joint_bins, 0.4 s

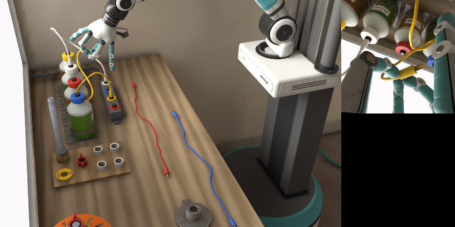R joints 4 29 85 -8 33 -52, 789 -66 265, 55 -11 -83, 52 82 23, 6, tips 0 -11 131, 95 -31 143, 7 11 132, -5 8 131, -89 -29 145. Torso joints 640. Base. Camera 909 1335 998, -24 -77 -59, -95 30 0

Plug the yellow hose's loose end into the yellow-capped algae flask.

149 143 106 120 115 96 0 128 128 128 128 128 128 128 128 128 128 128 128 128 128 128 128 128 128 128
